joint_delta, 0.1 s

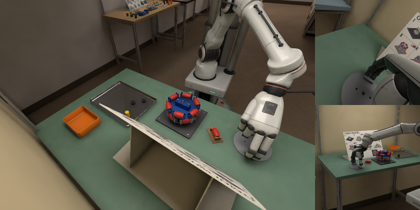R joints -39 19 92 -48 52 46, 623 365 24, 1 -1 -100, 100 -3 1, 102, tips 21 5 177, 34 128 178, 9 128 178, -14 60 80, -31 60 73. Torso joints 299. Camera 1068 231 555, -59 -40 -71, -52 85 -5

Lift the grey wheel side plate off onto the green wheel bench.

R500499504498494507485t502535498i499483500m500484499r500500500l501500500
